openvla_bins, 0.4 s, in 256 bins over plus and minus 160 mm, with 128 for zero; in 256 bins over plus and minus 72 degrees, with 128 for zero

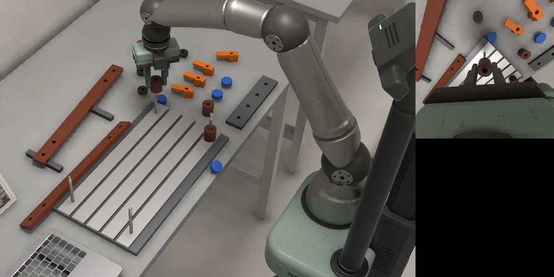R -135 -150 1813, -5 69 73, 95 -18 25, 32. Base. Camera 1349, 5 -68 -73

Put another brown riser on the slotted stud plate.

125 159 161 128 128 128 56 128 128 128
